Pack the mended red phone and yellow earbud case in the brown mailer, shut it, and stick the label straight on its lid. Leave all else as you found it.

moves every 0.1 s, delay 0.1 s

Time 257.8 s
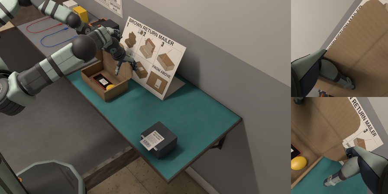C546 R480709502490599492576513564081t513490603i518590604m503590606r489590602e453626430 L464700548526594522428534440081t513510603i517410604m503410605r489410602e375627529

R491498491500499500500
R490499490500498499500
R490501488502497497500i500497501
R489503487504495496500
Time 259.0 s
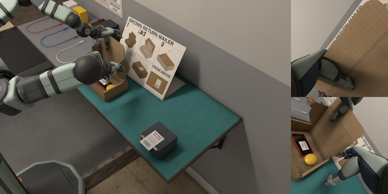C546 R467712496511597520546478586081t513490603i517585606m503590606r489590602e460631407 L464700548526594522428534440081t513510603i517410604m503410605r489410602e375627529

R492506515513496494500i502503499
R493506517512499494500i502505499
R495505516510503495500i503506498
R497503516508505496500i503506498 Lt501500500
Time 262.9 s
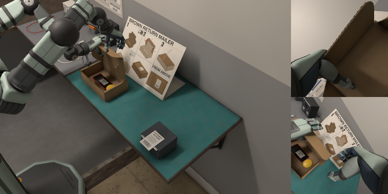C546 R470676504490599490570514570053t513506605i518572605m503573605r489573603e443608426 L456706542558565549450576458081t512510603i517410604m503410605r489410602e379642531

R498507517498503502500 L496515498507500492500
R497513527496504503500 L496509498504500495500
R498520536495505505500
R496527534494505507500 L498503500501500499500
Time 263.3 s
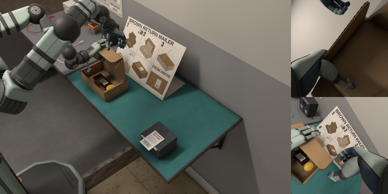C546 R470682515484598485573522565053t513506605i518572605m503573605r489573603e439614442 L455709541563558553456582463081t512510603i517409604m503410605r489410602e380649531

R494534524493503508500 Li501502501
R493534513494501507500
R493528505495500505500
R495522499497500504500 Li500503501
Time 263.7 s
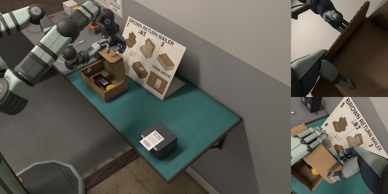C546 R467696522473593476571536560053t513506605i518572605m503573605r489573603e434627457 L455709541563557553456582464081t512510603i518409604m503410605r489410602e380650531

R496517497498500503500
R497513497498500502500 Li500503501
R497509498
R497505498 L499501500i500502501
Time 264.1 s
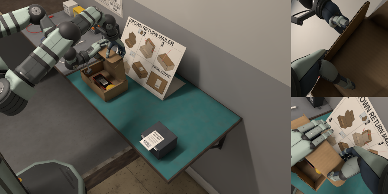C546 R466702522469592474570540559055t513505605i518572605m503573605r489573603e435630458 L455710541563557553456582464081t512510603i518411604m503410605r489410602e380650531

R498503498t500501500
R499502499500500500500
R499501499 Li499502501
R499501499500500500500t500503500
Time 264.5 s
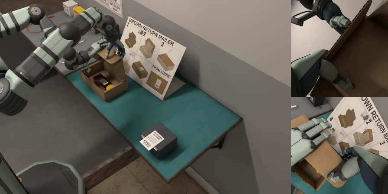C546 R465702521469591474570541559056t512504604i518572605m503573605r489573603e435630458 L455709541563557553457582464081t512510603i518411604m503410605r489410602e380650531

hold
Rt501504500
hold
L497499497
R499501499 L493495495499500501500
R499502498t501505501 L488487490497501503500
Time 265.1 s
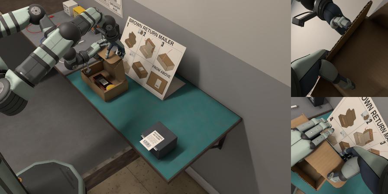C546 R465702521469591474570541559056t512504604i518572605m503573605r489573603e435630458 L454709540563558553456582463081t512510603i517412605m503410605r489410602e379650533

R498502497 L484479486495502505500t501500500
Rt501506501 L482477486494506507500i500498499
R498501498 L481479489493509508500
R498501497t501506500 L478483498492505510500
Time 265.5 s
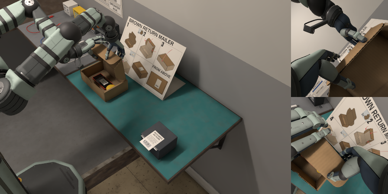C546 R465703521469591474570541559055t512505605i518572605m503573605r489573603e435630458 L446700535560568542445573461081t513510603i517414605m503410605r489410602e371639539

Rt501503500i500498500m500499500r500498500 L476487508491500512500e480451497
R496504495t500506500i500495500m500498500r500495500e505504497 L474489515490496513500e474459501
R492508492m500497500r500494500 L473488518490494514500e468471507
R488513488502500497500t500506500i500497500m500498500 L474489516491497513500
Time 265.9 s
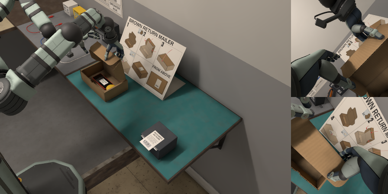C546 R463704520469592474570540559054t512505605i518570605m503572605r489570603e438630456 L434696541543584533434555449081t513510603i517415605m503410605r489410602e359622540

R485516485504500495500t500505500i500499500m500499500r500500499 L476489513492502512500
R484517484507500492500t500504500m500501500r500500499 L477489509494508512500
R484517485509500489500t500503500i500501500 L479488506496513511500
R485517486510500488500 L479488504496515510500
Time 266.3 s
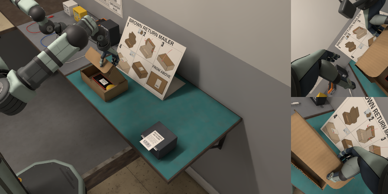C546 R457711514482597484574525562057t512502604i518570605m503572605r489568602e445627446 L424691546530593521420537453081t513510603i517415605m503410605r489410602e337617548

R487517487512500487500t500507500m500499500 L479488505496516510500
R489518488512500486500t500510500i500499500r500499501 L480489505496516509500
R490519490512500487500t500512500 L480489504495516509500
R493517492510500489500 L480489504495516510500e472508502
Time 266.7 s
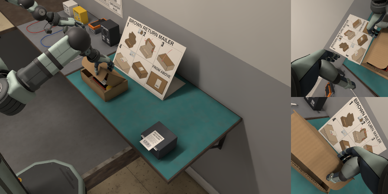C546 R452717510503600502576497565057t512502604i518571605m503572605r489568602e447627443 L414686547521597508407522472081t513510603i517414605m503410605r489410602e317619551

R496514494507500492500t500509500r500499500 L481490504496515510500
R498510496504501496500t500507500 L485492503497512508500
Rt500506501i500501501 L490494501498508506500
Rt501505501 L495497500499504504500
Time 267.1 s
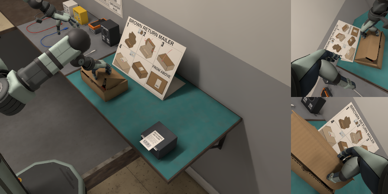C546 R451721509511599509576486563057t512502604i518570605m503572605r489568602e446629446 L407682549510600501401510489081t513510603i517414605m503410605r489410602e310621550

Rt501504500m500500501 L499499499
Rt501508500i500499500
Rt501512500i500497500m500499500 L501499499500500500500
hold
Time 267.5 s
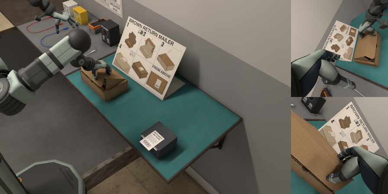C546 R451721509510599509576486564058t512501604i518571605m503573606r489568602e446629446 L406682549508600500401508491081t513510603i517414605m503410605r489410602e310620550

hold
Rt501510501i500498500
hold
hold
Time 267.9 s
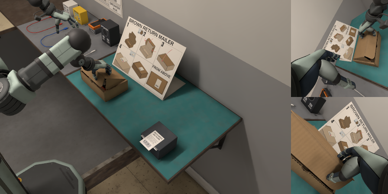C546 R451721509511599509576486564057t512502604i518571605m503572605r489568602e446629446 L406682549508600500401508491081t513510603i517414605m503410605r489410602e310620550

Rt501511500
R501503498501500499500
R499509497504500496500
R498514495506500494500
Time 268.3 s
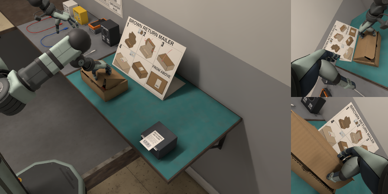C546 R451722509514598511575482563056t512503604i518571605m503572605r489568602e446631447 L406682549508600500401508491081t513510603i517414605m503410605r489410602e310620550

R498515495505500494500t500509500r500499500e500515508 L500500499
R499512496503500496500e501514506
R500508497501500499500t500508500
Rt500506500i500498500r500499500
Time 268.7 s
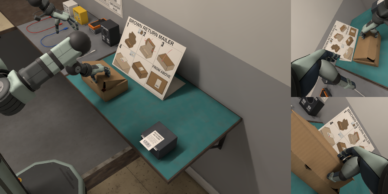C546 R450725508521596517573473562056t513504604i518572605m503573605r489569602e446634449 L406682549508600500401508491081t513510603i517413605m503410605r489410602e310620550

Rt500505500r500499500
Rt500504500
hold
Rt500503500i500498500m500498500
Ri500499500m500499500
Rt500502500
Rt500502501
Rm500499501
Rr500500501
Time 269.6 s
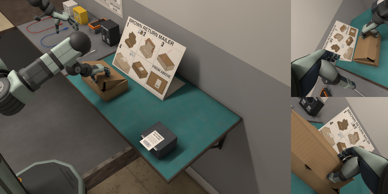C546 R450725508521596517573473562057t512503604i518572605m503573604r489569602e446635450 L406682549508600500401508491081t513510603i517413605m503410605r489410602e310620550

R500507497t500505500i500498500
Rt501510500i500496500m500497500r500499500
Rr500499500
hold
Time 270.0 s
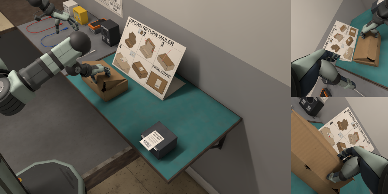C546 R450725508521596517573473562058t512503604i518572605m503574605r489570602e445635450 L406682549508600500401508491081t513510603i517413605m503410605r489410602e310620550

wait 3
Rt500508500
Rt500507500
hold
Ri500497500
hold
Rt500506500
Rm500497500
Rr500499500
Rt500505501
hold
R501504499498500503500i500498501
R501501500497500504500t501506500i500497500
R502498501496500505500t501509500i500495500m500496500
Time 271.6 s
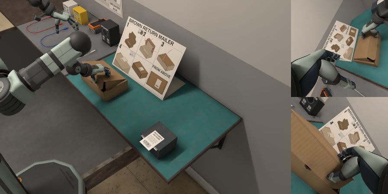C546 R450725508519597515574476563058t512502604i518572605m503574605r489570602e446634449 L406682549508600500401508491081t513510603i517413605m503410605r489410602e310620550

R502495503495500507500
R503494505496500506500i500497500r500499500
R504495505497500505500m500498500
R503497503t500508500i500499500m500499500
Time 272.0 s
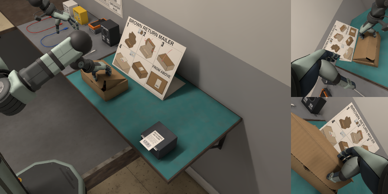C546 R451723510511599509576486564056t513502604i518570605m503572605r489569602e447631446 L406682549508600500401508491081t513510603i517413605m503410605r489410602e310620550

R502499501t500506501
Rt500505501i500500501
Rt501504501
Rt501508500i500499500r500499500
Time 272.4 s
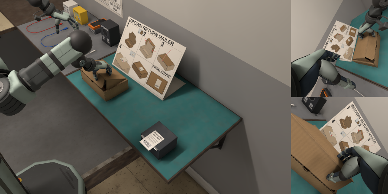C546 R451722510510599509576487564057t512501605i518570605m503572605r489569602e447631446 L406682549508600500401508491081t513510603i517413605m503410605r489410602e310620550

R501500500500500500500t501512500i500498500m500498500
hold
R500500500501500499500t501511500i500499500r500499500
R500500500503500497500
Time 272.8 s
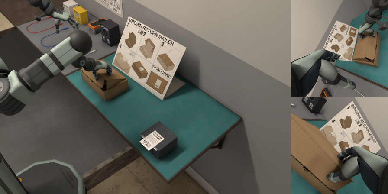C546 R451722510511599509576486564056t512503604i517570605m503572605r489568602e447631446 L406682549508600500401508491081t513510603i517413605m503410605r489410602e310620550

R499500500504500495500i500498500
R498499501504500495500
R498499501504500495500t501507500r500499500
R498500499505500495500t501508500i500495500m500497500
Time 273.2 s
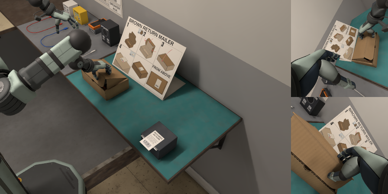C546 R451722511518597514574477563051t512506604i517570605m503571605r489567602e445632449 L406682549508600500401508491081t513510603i517413605m503410605r489410602e310620550

R499500499504500496500
Rt502507500r500499500
hold
Rr500499500
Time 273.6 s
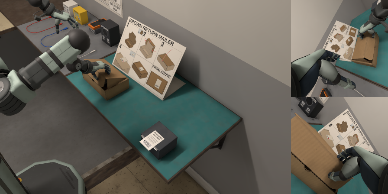C546 R450722511521596517573473563049t511507604i517568605m503568605r489566602e444632450 L406682549508600500401508491081t513510603i517413605m503410605r489410602e310620550

Rr500499500
hold
Rt503507500r500499500
hold
Ri500498500r500499500
Rt503506500
hold
Rt503505500
hold
Ri500499500
Rt502505500r500499500
hold
hold
hold
hold
hold
hold
Rt503505500
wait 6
Rm500501500
hold
hold
hold
Rt503506500
Ri500498500m500499500
hold
hold
hold
Rt503505500i500499500
hold
hold
Rt503504500
hold
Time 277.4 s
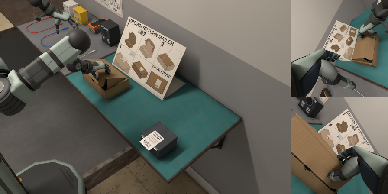C546 R451722511521596517573473563049t512506604i518568605m503568605r489565602e444632450 L406682549508600500401508491081t513510603i517413605m503410605r489410602e310620550

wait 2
Rt503506501
Rt503506500
hold
Rt503508500i500498500r500499500 L503501498500501501500
L510504498500504503500
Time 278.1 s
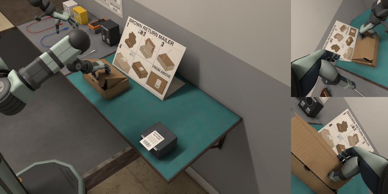C546 R450722511521596517573473563049t513507604i518568605m503568605r489565602e444632450 L407682549508600500401508491081t513510603i517413605m503410605r489410602e311620550

Rt502508500i500496500m500498500 L520509499501507505500
Rt502507500 L532515499501510508500
Rt502506500i500497500m500499500 L539519499502512511500
Rt502505500 L541520499502513511500
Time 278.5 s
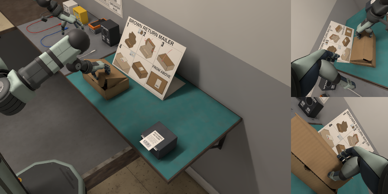C546 R450722511521596517573473563048t513507604i518567606m503568605r489565602e444632450 L417688549498600501400498503081t513510603i517413605m503410605r489410602e330617549

Rt502504500i500499500 L541520499502513511500
L540521499502513511500
Rt501504500 L539521499501513511500
L535522499501511510500
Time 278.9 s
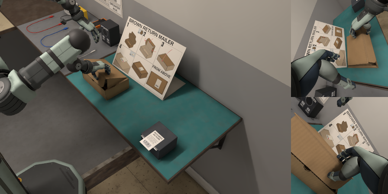C546 R451722511521596518573473563049t513506604i518567606m503568605r489564602e444632450 L435697549481598506405480523081t513510603i517413605m503410605r489410602e359622541

L527525498502508507500
L515530499501505503500
Rt501505500 L505534500501502501500
R499499500 L500536501
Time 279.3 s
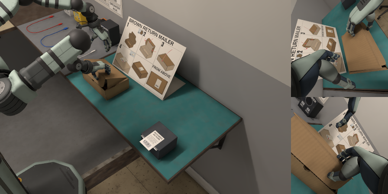C546 R451722511521596518573473562049t513506604i518567606m503568605r489564602e444632450 L445709548472596510410471533081t513510603i517413605m503410605r489410602e373633535

L499532500
L499523500
L499514500
Rt501506500r500499500
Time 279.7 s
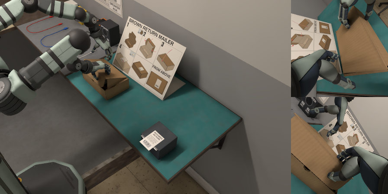C546 R451722511521596518573473562049t513506604i518567606m503568605r489564602e444632450 L445722549472596510410470533081t513510603i517413605m503410605r489410602e375639535

L499500499
hold
hold
hold
Rt501505500
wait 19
L499500499
L500503500
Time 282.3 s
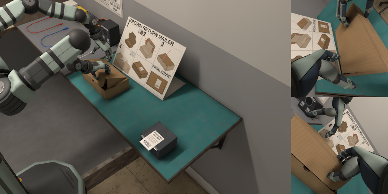C546 R451722511521596518573473562049t513506604i518567606m503568605r489564602e444632450 L445723549473596510410471533081t513510603i517413605m503410605r489410602e375639536

L500506501
L500508502
L501507502
hold
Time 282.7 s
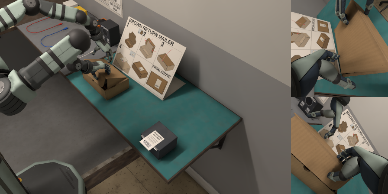C546 R451722511521596518573473562049t513506604i518567606m503568605r489564602e444632450 L445726550473596510410471533081t513510603i517413605m503410605r489410602e376642535

L499501499
hold
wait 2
L499500499
L499502499
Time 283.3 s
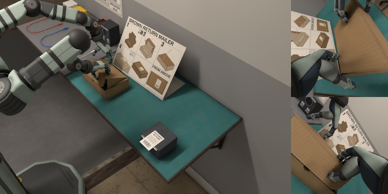C546 R451722511521596518573473562049t513506604i518567606m503568605r489564602e444632450 L446726550473596510410471533081t513510603i517413605m503410605r489410602e376642535

L499503499
L500503499
L499502499i501498499
hold
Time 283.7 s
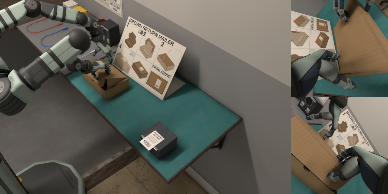C546 R451722511521596518573473562049t513506604i518567606m503568605r489564602e444632450 L446727550473596510410471533081t513510603i517413605m503410605r489410602e376643535

Li501497499
hold
Li501496499
hold
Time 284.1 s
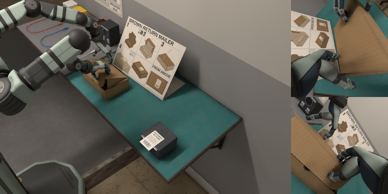C546 R451722511521596518573473562049t513506604i518567606m503568605r489564602e444632450 L446727550473596510410471533081t513510603i517411604m503410605r489410602e376643535

L499502499
L499503498i502498499
hold
Li502499500
hold
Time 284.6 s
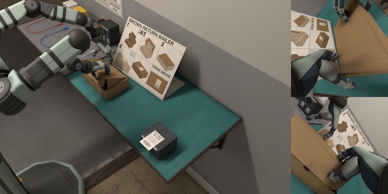C546 R451722511521596518573473562049t513506604i518567606m503568605r489564602e444632450 L446728550474596510410472533081t513510603i517410603m503410605r489410602e376643535

hold
Li502500500
hold
Li502500500
L498503498i502501500
hold
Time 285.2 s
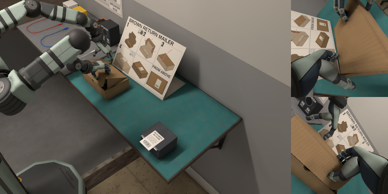C546 R451722511521596518573473562049t513506604i518567606m503568605r489564602e444632450 L446728550474596510410472533081t513510603i518410604m503410605r489410602e376643535

hold
hold
R500501502 Li502502501
R500502503501500499500 Li502503501
R499503504
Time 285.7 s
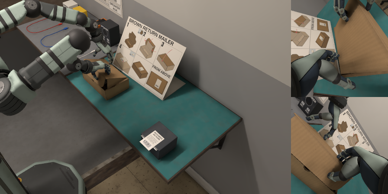C546 R451722512521596518573473562049t512505604i518567606m503568605r489564602e444633450 L446728550474596510410472533081t513510603i518410604m503410605r489410602e376644535

R499503505501500499500
R500502504 Li502505502
Rr500499500 Li502506502
R499500502 Li501507502
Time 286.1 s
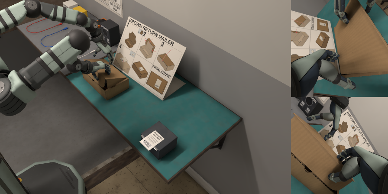C546 R451723513522596518573471562050t510504604i518567606m503568605r489563602e444634451 L446728550474596510410472533081t513510603i518411604m503410605r489410602e376644535

R499500502501501500500 Li501508502
Rt504507501 Li501509502
Li501510503
Rt503507500
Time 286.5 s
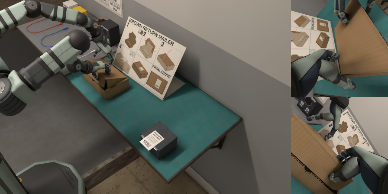C546 R451723513522596519573471562050t510504604i518567606m503568605r489563602e443634452 L447728549474596510410472533081t513510603i517413604m503410605r489410602e376644535

Rt503510500i500498499 Li502511503
Rt503512500i500497499m500499500
R497503501502500498500 Li502511502
R496506500503500496500t503510500
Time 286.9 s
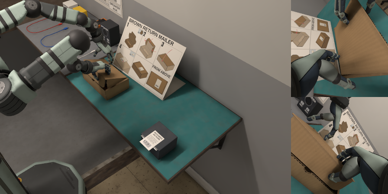C546 R451723513523596519573470562048t510505604i518565605m503567605r489563602e443634452 L447728549474596510410472533081t513510603i518414605m503410605r489410602e376644535

R495508500503500497500t503508500i500500501
R495508500503500498500t503506500m500501500 L495504500
R497506501t503505500i500501500
Rt503504500
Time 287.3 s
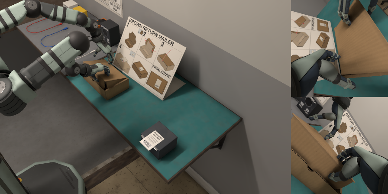C546 R450726512527594523571465561049t510505604i518566606m503567605r489563602e442638455 L447728549474596510410472533081t513510603i518417606m503410605r489410602e376644535

Ri500501500 Li500508501
R498500502500500500500
Rt503508500 Lt499500500
Ri500499500
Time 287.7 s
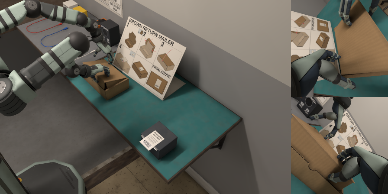C546 R450726512527594523571465561051t509504604i517567605m503568605r489563602e442638455 L447728549474596510410472533081t513510603i518419606m503410605r489410602e376644535

R498500501t504509501
R499501502499500502500t502504500
R500501502495501506500t500499500i500501500r500499500 L495502500
R500501502492501510500r500501500 L496495500
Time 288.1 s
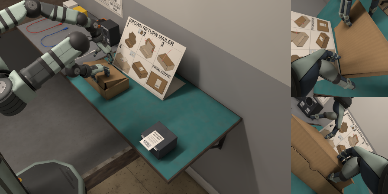C546 R450727512524595519573469561051t510503604i517566605m503568605r489563602e442637454 L446728549474596510410472533081t512510603i518420606m503410605r489410602e376644535

R499502501489500513500t499499500i500502500m500501500 L496483500
R497502499488499515500t500499500i500502500m500502500r500502500 L490472502500498499500i500495500
R494501496488499515500t500498500i500502500m500502500r500502500 L476467506499495497500i500488498
R491502493488500514500t500499500i500502500m500502500r500502500 L463466509498492495500i500488498
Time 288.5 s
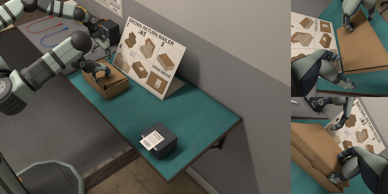C546 R449728512503600503576496564056t510502604i517570605m503571605r489565602e445633449 L441718551475596509408473530081t512510603i518419607m503410605r489410602e369634539

R490504494489500513500t500501500 L457467511498491493500i500492498
R493506495492500510500t500502500 L458470510498492493500
R496506496495500506500 L466475508498494495500
R499505497497500503500i500498500 L478483505499495497500
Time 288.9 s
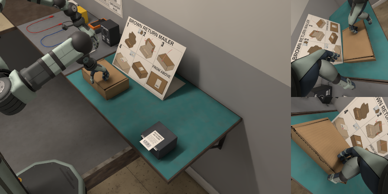C546 R445730510488599490576515564056t510503604i517571605m503571605r489566602e446634448 L424705556484599503403484519081t512510603i518411604m503410605r489410602e346622548

Rm500499500 L491493501
Ri500497500
hold
hold
